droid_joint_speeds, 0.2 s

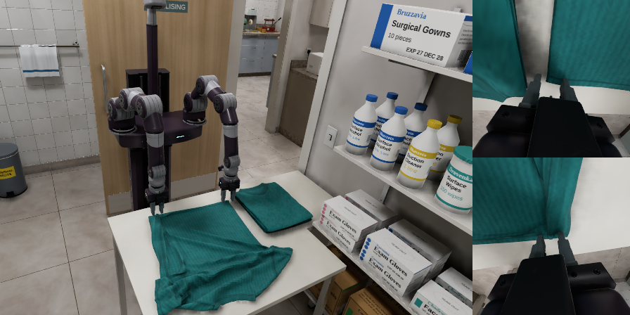R joints -10 56 14 106 3 6 6, 395 -132 841, -4 0 -100, 0 -100 0, 28. L joints 6 41 50 76 -1 14 -14, 418 229 826, -1 0 -100, -14 -99 0, 40. Torso joints 799. Base. Camera 1556 -493 1815, -73 48 -48, 50 86 10

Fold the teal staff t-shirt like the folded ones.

[0.00, 0.00, 0.00, 0.00, 0.00, 0.00, 0.00, 0.70, 0.01, 0.07, 0.00, -0.05, 0.00, -0.01, -0.05, 0.57, 0.000, 0.000, 0.000, 0.00]
